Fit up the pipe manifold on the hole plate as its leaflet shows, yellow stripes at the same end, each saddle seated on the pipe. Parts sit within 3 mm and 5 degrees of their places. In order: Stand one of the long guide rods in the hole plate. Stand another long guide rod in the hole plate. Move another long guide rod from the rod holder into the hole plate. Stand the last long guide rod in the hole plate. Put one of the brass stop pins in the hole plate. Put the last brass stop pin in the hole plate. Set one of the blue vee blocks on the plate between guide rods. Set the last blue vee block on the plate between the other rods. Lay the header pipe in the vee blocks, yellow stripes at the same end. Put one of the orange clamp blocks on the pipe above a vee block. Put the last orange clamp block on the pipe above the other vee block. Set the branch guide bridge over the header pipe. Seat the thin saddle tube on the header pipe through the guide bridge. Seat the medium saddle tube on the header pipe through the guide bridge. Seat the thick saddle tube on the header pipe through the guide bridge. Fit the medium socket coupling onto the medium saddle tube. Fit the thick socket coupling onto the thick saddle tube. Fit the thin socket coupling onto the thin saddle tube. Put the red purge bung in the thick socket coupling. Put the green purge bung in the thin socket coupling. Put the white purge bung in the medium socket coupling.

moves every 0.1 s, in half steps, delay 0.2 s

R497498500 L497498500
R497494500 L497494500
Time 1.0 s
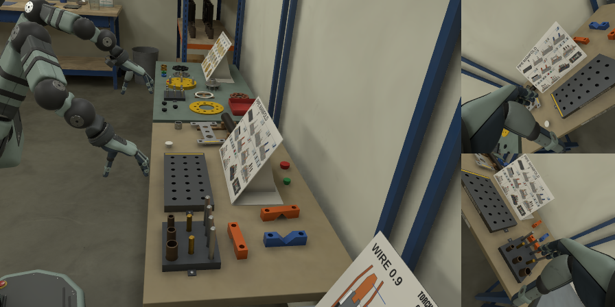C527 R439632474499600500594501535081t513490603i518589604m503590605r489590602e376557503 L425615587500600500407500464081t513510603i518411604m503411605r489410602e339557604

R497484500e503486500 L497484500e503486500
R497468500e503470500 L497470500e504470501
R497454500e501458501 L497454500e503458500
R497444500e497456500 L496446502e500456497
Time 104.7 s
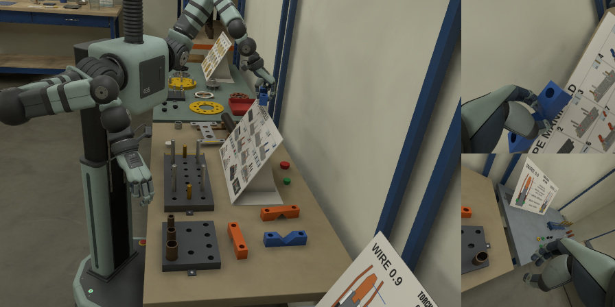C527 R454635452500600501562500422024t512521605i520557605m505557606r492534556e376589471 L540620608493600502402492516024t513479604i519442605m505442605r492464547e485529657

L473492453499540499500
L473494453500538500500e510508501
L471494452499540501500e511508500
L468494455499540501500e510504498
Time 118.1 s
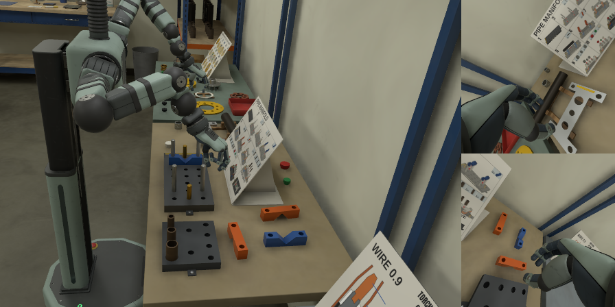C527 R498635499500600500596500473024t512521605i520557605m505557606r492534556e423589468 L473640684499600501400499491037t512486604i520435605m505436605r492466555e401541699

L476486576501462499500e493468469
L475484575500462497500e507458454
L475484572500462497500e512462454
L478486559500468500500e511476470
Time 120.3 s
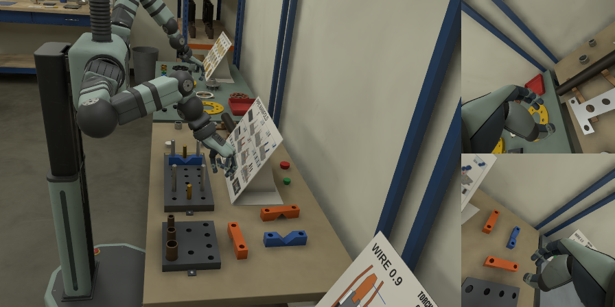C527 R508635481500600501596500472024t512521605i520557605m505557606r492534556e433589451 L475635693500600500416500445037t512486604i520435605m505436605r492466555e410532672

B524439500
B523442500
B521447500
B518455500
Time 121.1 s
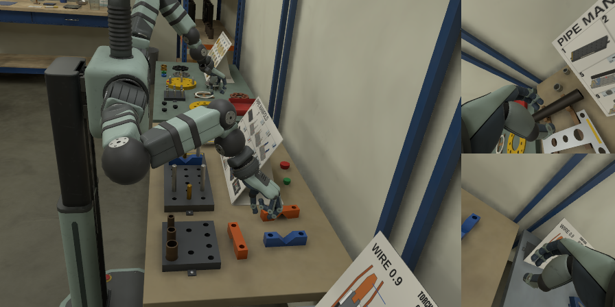C527 R531636443500600501596501472024t512521605i520557605m505557606r492534556e456589413 L497635656500600500417500445037t512486604i520435605m505436605r492466555e432532635

hold
hold
hold
hold
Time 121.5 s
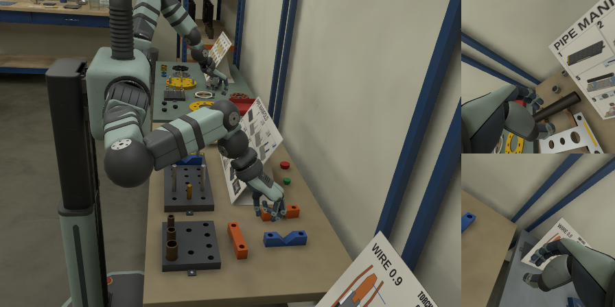C527 R530635444500600500596500473024t512521605i520557605m505557606r492534556e456589412 L497635656500600499417500445037t512486604i520435605m505436605r492466555e432532634

hold
hold
hold
hold
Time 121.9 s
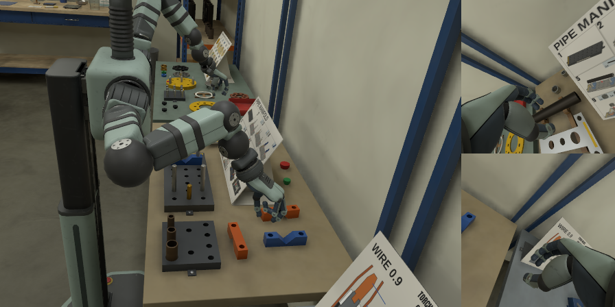C527 R531635443500600501596501473024t512521605i520557605m505557606r492534556e456589412 L498635655500600500417500445037t512486604i520435605m505436605r492466555e432532634

hold
R503508508500490500500t500498500i500502500m500503500
R506518517500480500500t500494500i500506500m500506500
R508526524500470500500t500492500i500508500m500508500
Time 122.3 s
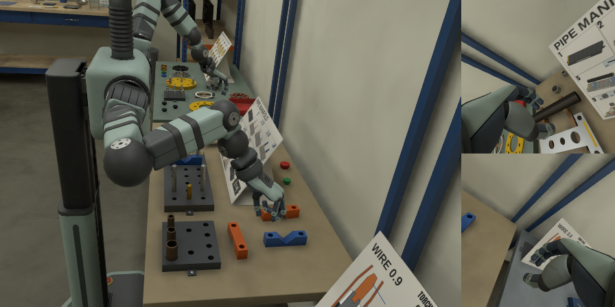C527 R531635443500600500596500473024t512521605i520557605m505557606r492534556e456589412 L498635655500600500417500445037t512486604i520435605m505436605r492466555e432532634

R511528529500464500500
R511528532500460500500
R511530532500460500500
R514530532501462499500
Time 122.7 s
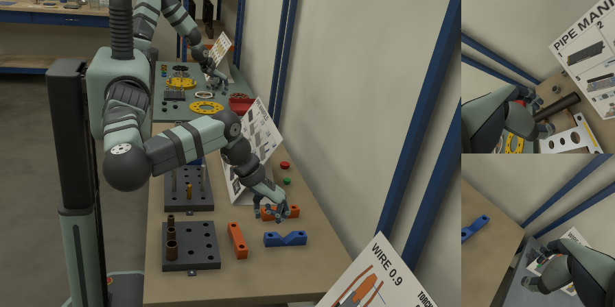C527 R533641449499600500600501495039t512514605i520565605m505565606r492534556e456592412 L498635655500600500417500445037t512486604i520435605m505436605r492466555e432532634

R514530532500462497500
R513530531499462499500
R511532532500462500500e523474505
R513530533501460499500e527472509
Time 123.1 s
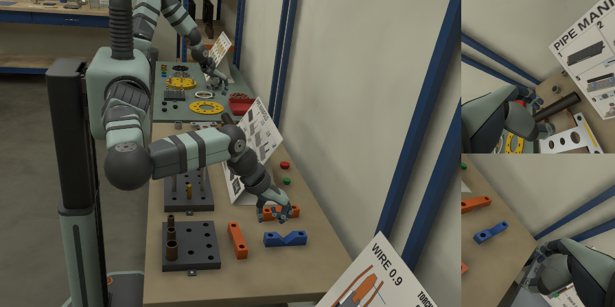C527 R537648455500600500597500524040t512513605i520566605m505566606r492534556e457589413 L498635655500600500417500445037t512486604i520435605m505436605r492466555e432532634

R513530533501460499500e536470514
R514528532501462499500e543468518
R513532531500462500500
R511530532500462500500
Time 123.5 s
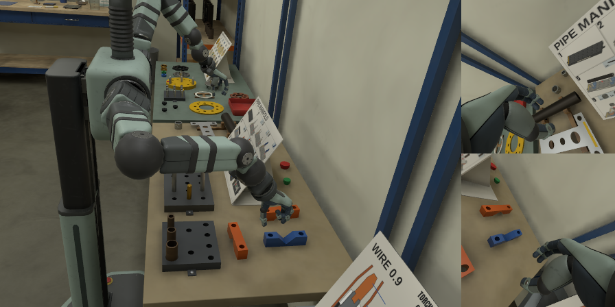C527 R540654462500600500587500550040t512513605i520566605m505566606r492534556e464583415 L498635655500600500417500445037t512486604i520435605m505436605r492466555e432532634

R513530533500460500500
R513530533501460499500
R513530533501462499500
R513530531500462500500
